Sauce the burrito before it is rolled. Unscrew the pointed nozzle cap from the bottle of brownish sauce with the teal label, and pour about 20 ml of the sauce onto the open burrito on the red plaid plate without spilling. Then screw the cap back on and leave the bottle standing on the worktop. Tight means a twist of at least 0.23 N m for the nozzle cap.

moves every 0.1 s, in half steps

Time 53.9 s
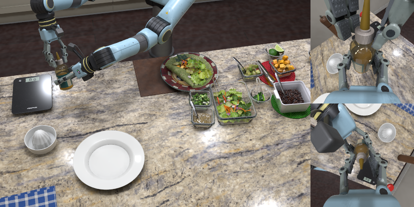C547 R407764542517591462430485430039e426738633 L406780536419558509532531590049e504762591

R502498502483406539500
R500498502483404541500
R500498502483404541500
R502500502483406539500
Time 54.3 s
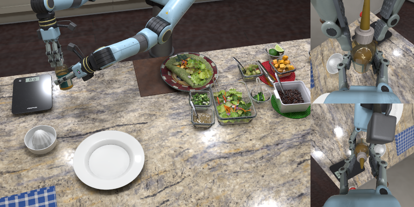C547 R407764543517591462490464407039e427739633 L406780536419558509532531590049e504762591

R502498502483406539500
R500498502483406539500
R500498500483406539500
R500500500483406539500
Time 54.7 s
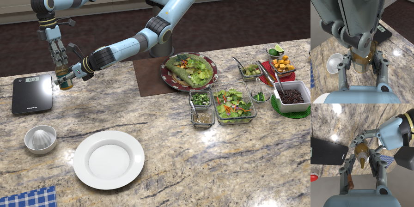C547 R407764543517591462568461438039e427739633 L406780536419558509532531590049e504762591

R500498502483406539500
R500498502484412537500
R500498502492444525500
R502498502497480510500
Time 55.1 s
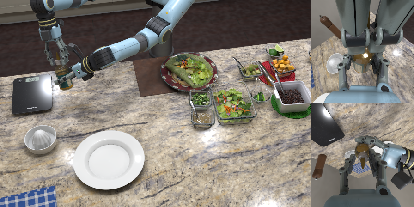C547 R407764543517591462597478492039e426738633 L406780536419558509532531590049e504762591

hold
hold
hold
hold
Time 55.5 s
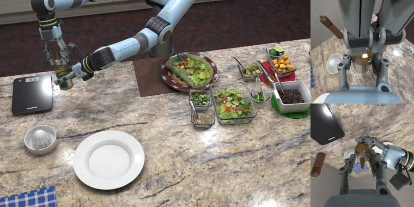C547 R407764543517591462598479493039e427739633 L406780536419558509532531590049e504762591

R500498500493460514500
R500498500486420531500
R500498502483406539500
R500498502483406541500
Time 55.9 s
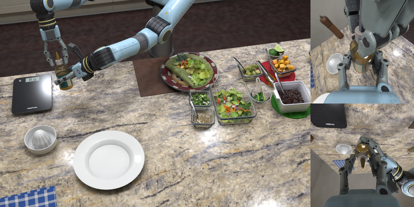C547 R407764543517591462592498539039e426738633 L406780536419558509532531590049e504762591

R502498502483406539500
R502498500482412537500
R500500502489444523500
R500500502497480508500
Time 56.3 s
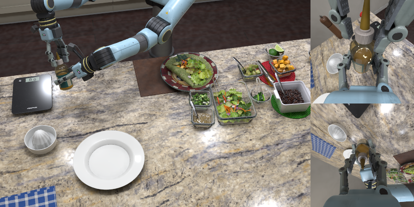C547 R407764543517591462552524582039e427739633 L406780536419558509532531590049e504762591

hold
R500498500500500500461
hold
hold
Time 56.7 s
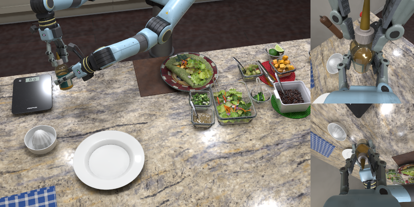C547 R407764543518591463551524583029e426738633 L406780536419558509532531590049e504761591

hold
hold
hold
R500498500500508498500
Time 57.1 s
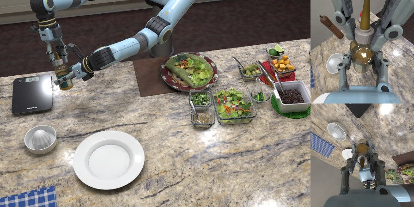C547 R407764543518591463551524583026e426738633 L406780536419558509532531590049e504761591

R500498500507540484500
R500498500512576469500
R500498500516594463500
R500498500517596461500
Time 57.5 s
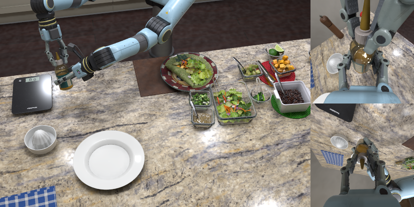C547 R407764543517591463580509559026e426738633 L406780536419558509532531590049e504761591

R500498500517596461500
R500498500515596461500
R500498500515598461500
R500498500517598461500
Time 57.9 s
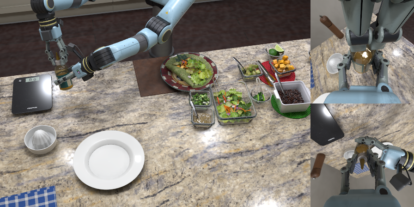C547 R407764543517591463597478492026e427739633 L406780536419558509532531590049e503761591

R500498500517596461500
R498498500515596461500
R498498500515598461500
R498498500515598461500
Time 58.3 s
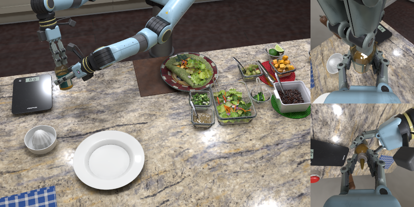C547 R407764543518591463550459424026e427738633 L406780536419558509532531590049e503761591

R498498500515596461500
R498498500515596461500
R498498500517596461500
R498498500517598461500
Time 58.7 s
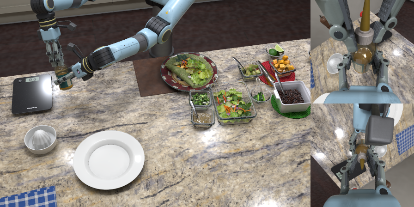C547 R407764543518591463477467408026e426738633 L406780536419558509532531589049e503761591

R498498500515598461500
R498498500515598461500
R498498500517598461500
R500498500517600461500
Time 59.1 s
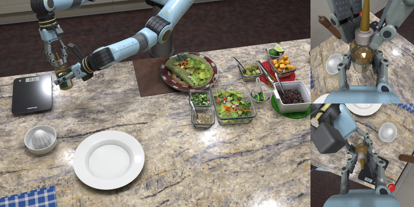C547 R407764543518591463417493444027e426738633 L406780536420559511534530589050e503760590

R500498500517600461500
R500498500516592463500
R498498500510560475500
R498500502505526490500
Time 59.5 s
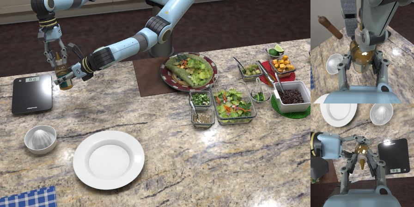C547 R407764542517591462402519500027e427739633 L406780537420559510534531589050e503761590

hold
hold
hold
hold
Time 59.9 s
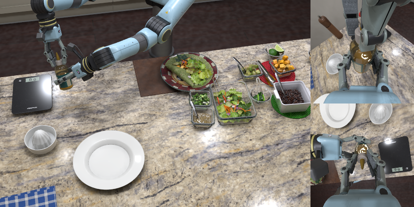C547 R407764543517591462402520502026e427738633 L406780536420559510534531589050e503761590

hold
hold
hold
hold
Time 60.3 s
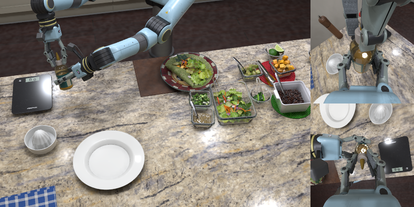C547 R407764542517591462402520502026e427738633 L406780536420559510534531589050e503761590

hold
hold
hold
hold
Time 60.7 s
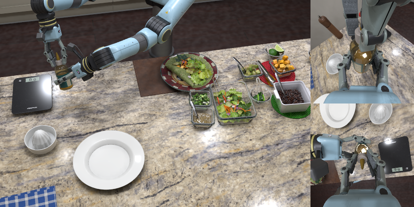C547 R407764543517591462402520502026e427738633 L406780536420559510534531589050e503761590

hold
R500498502500504500519
hold
hold
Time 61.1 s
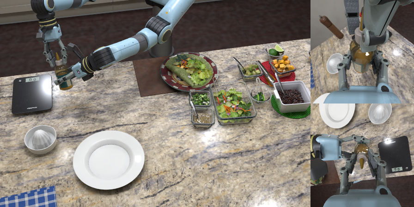C547 R407764543517591462402519503032e427739633 L406780536419558509532531589050e504761591

hold
hold
R498488504
R497474512
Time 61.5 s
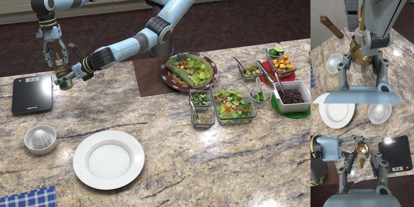C547 R407764543517591462402520504046e427739633 L406780536419558509532531590050e504762591

R489454523
R480438533498502500500
R467440544492504505500 L502504498504496504500
R451460553487506509500 L504514496513492507500
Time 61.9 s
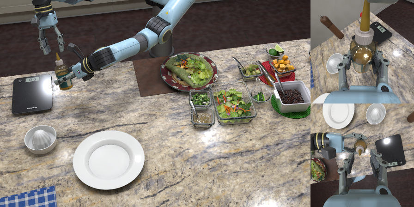C547 R402752549515590459402518505046e424740635 L406780536418557509531530590050e504762591

R449480553487506509500 L508528493519488511500
R457492545490504507500 L510540493525486514500
R472498528496502504500 L516554495527484518500
R489498513 L520564499527482518500
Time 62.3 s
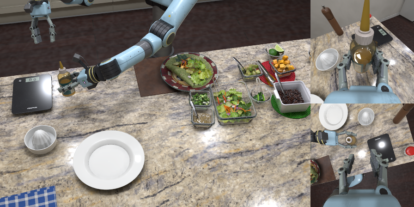C547 R393750559508587452401513507046e420749640 L408789535412547510519516597050e509767591

R500498502500500500500 L520566501527482516500
L520564503525484514500
L516558505517490511500
L508550503
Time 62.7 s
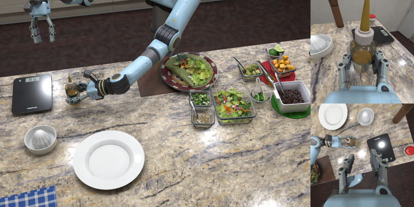C547 R393750559509587452401514507046e419749640 L412803535407535507508500600050e514774594

L502536502
L500526502
L500518502
L500510500
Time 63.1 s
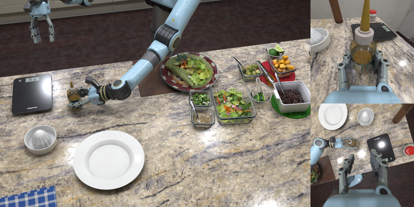C547 R393750559508587452401513507046e419749640 L412810535406535507507500600050e513773593

L500504500
hold
hold
hold
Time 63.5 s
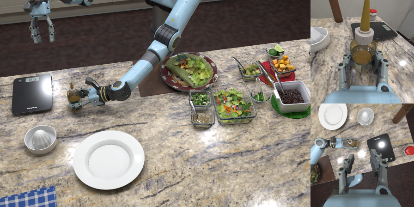C547 R393750559509587452401513507046e419749640 L412811535407535507508500600050e513772593

hold
hold
hold
hold
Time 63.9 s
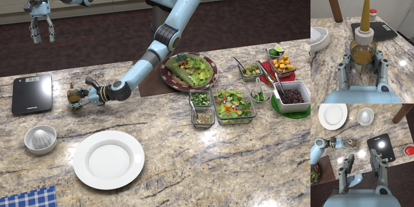C547 R393750559509587452401514507046e419749640 L412811535407535507508500600050e513772593

hold
hold
hold
hold
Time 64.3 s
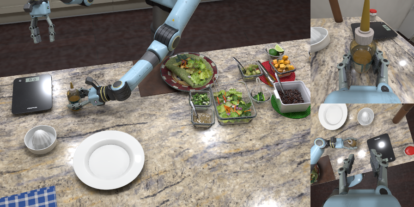C547 R393750559509587452401514507046e419749640 L412811535407535507508500600050e513772593

hold
hold
hold
hold
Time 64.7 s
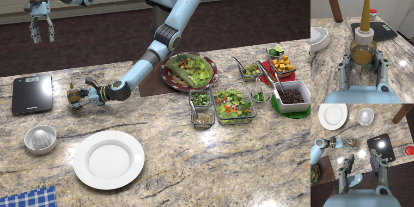C547 R393750559509587452401514507046e419749640 L412811535407535507508500600050e513772593

hold
hold
hold
hold
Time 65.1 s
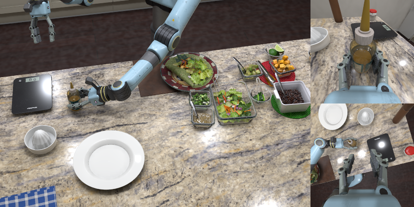C547 R393750559509587452401514507046e419749640 L412811535407535507508500600050e513772593

hold
hold
hold
hold
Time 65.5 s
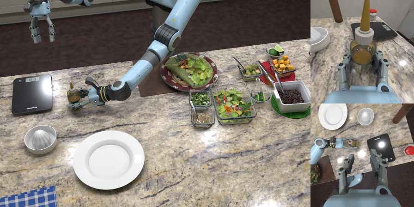C547 R393750559509587452401514507046e419749640 L412811535407535507508500600050e513772593

hold
hold
hold
hold
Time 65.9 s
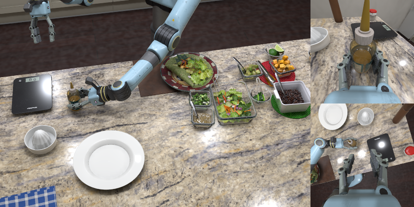C547 R393750559509587452401514507046e419749640 L412811535407535507508500600050e513772593

hold
hold
hold
hold
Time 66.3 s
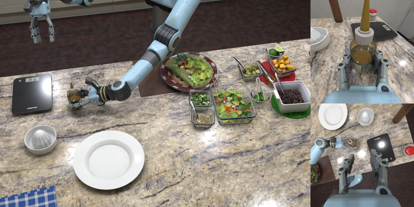C547 R393750559509587452401514507046e419749640 L412811535407535507508500600050e513772593

hold
hold
hold
L502502502
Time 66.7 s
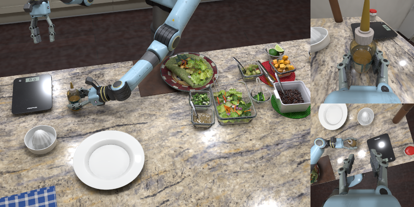C547 R393750559509587452401514507046e419749640 L412811535407535507508500600050e513772593

L502506502
L502508500
L500510500
hold
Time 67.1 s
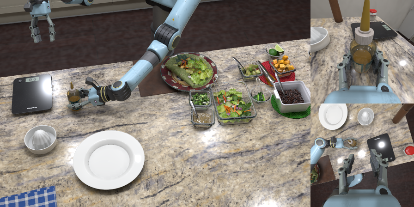C547 R393749559508587452401513507046e419749640 L412811535407535507508500600050e513772592

hold
hold
hold
L502510500502500500535
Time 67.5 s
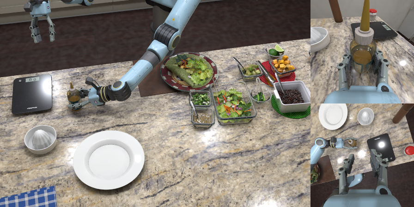C547 R393749559508587452401513507046e419749640 L412811535406535507508500600050e513772592

hold
hold
R500498502 L500498502
hold
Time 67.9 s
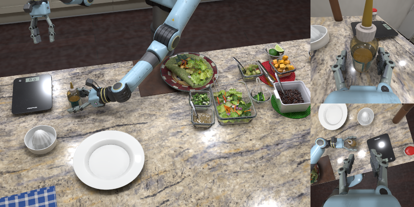C547 R393750559509587452401514507046e419749640 L412812535407535507508499600085e513771592

hold
L502500500
L514494499
L532484498
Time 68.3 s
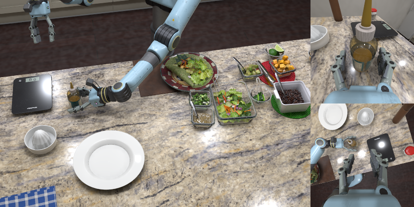C547 R393750559509587452401514507046e419749640 L413812535407535507508500600085e514773592

L550466497
L562448496
L562432496
L554424498
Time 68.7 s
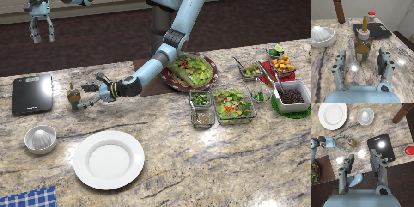C547 R393750559509587452401514507046e419749640 L425802534407535507507500600085e523782596

L542432499
L530444498
L516464499
hold
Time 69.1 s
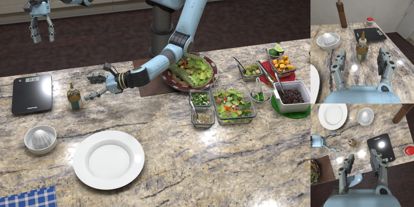C547 R393749559509587452401514507046e419749640 L432791534407535507507500600085e528784596

hold
hold
L500498500
hold
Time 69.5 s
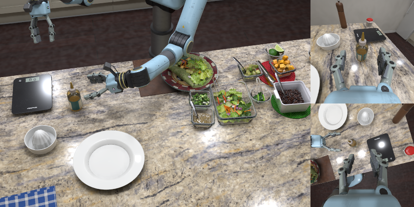C547 R393750559509587452401513507046e419749640 L432790534407535507508499600085e528784596

hold
hold
hold
hold
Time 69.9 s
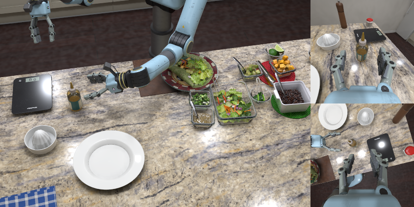C547 R393750559509587452401513507046e419749640 L432790534406535507508499600085e528784596

hold
hold
hold
hold
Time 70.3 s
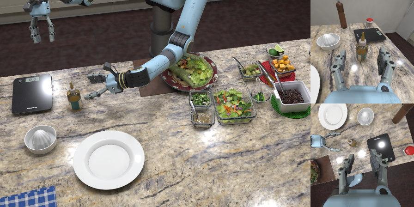C547 R393750559509587452401513507046e419749640 L432790534406535507508499600085e528784596

hold
hold
hold
hold
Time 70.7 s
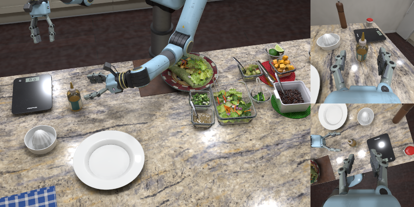C547 R393750559509587452401513507046e419749640 L432790534406535507508499600085e528784596

hold
hold
hold
hold
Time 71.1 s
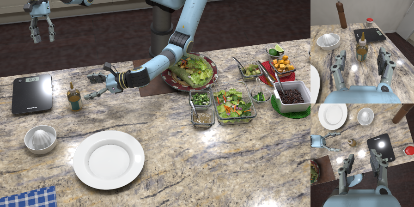C547 R393750559509587452401513507046e419749640 L432790534406535507508499600085e528784596

hold
hold
hold
hold
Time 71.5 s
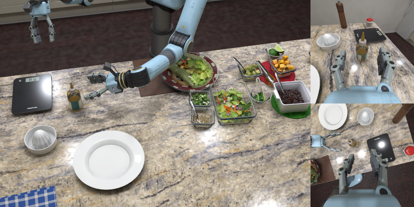C547 R393750559509587452401513507046e419749640 L432790534406535507508499600085e528784596

hold
hold
hold
hold
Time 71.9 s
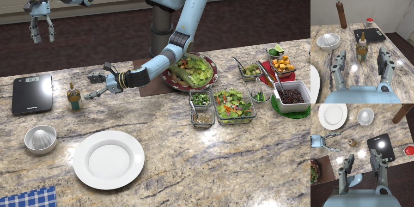C547 R393750559509587452401513507046e419749640 L432790534406535507508499600085e528784596

hold
hold
hold
hold
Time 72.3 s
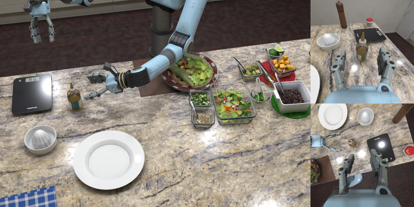C547 R393750559509587452401513507046e419749640 L432790534406535507508499600085e528784596

hold
hold
hold
hold
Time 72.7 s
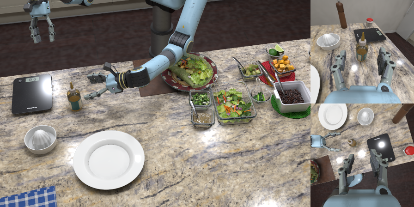C547 R393750559509587452401513507046e419749640 L432790534406535507508499600085e528784596

hold
hold
hold
hold
